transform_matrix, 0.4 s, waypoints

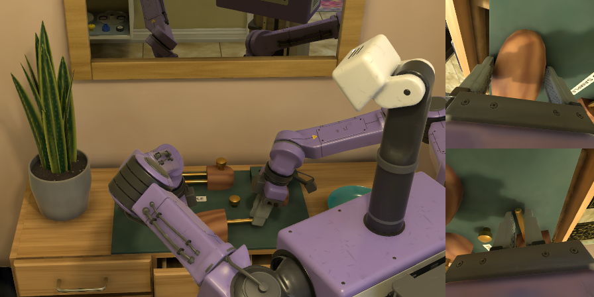R 503 -77 37, 13 28 -95, -91 41 0, 20. L 560 90 25, -11 -23 -97, 91 -41 0, 85. Base. Camera -552 724 1173, 68 -45 -58, -53 -85 3
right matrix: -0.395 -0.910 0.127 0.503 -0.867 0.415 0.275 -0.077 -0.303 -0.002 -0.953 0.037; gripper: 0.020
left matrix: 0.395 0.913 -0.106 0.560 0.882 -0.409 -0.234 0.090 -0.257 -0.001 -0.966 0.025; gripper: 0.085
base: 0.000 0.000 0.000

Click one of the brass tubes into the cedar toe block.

right matrix: -0.019 -0.923 0.385 0.526 -0.996 0.053 0.078 -0.117 -0.093 -0.382 -0.919 0.080; gripper: 0.022
left matrix: 0.394 0.913 -0.108 0.560 0.882 -0.408 -0.235 0.090 -0.259 -0.003 -0.966 0.025; gripper: 0.075
